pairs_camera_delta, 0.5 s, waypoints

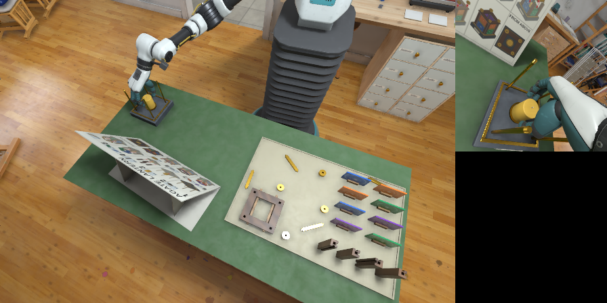R -354 -232 981, 3 47 88, -65 68 -34, 51, tips 15 14 125, 24 79 126, 6 80 126, -10 40 61, -22 40 55. Base. Camera 823, -4 -47 -88

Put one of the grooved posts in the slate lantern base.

position x=-2 y=-20 z=-38 grip=-1 thumb thumb_x=+0 thumb_y=+0 thumb_z=+0 index index_x=+0 index_y=+0 index_z=+0 middle middle_x=+0 middle_y=-1 middle_z=+0 ring ring_x=+0 ring_y=+0 ring_z=+4 little little_x=+0 little_y=+0 little_z=+4 | base forward=+0 left=+0 turn_left=+0.0
